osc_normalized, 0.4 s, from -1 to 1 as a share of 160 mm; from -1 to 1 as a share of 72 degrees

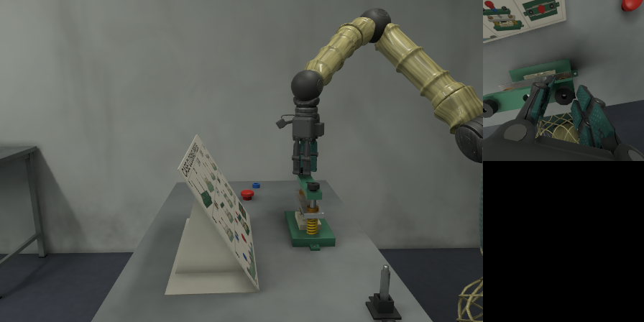R 609 -259 170, 0 0 -100, -60 -80 0, 42. Camera 946 785 439, -14 -96 -22, -99 15 -2

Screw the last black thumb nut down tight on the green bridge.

[0.004, -0.005, 0.000, -0.001, -0.002, 0.650, 0.25]
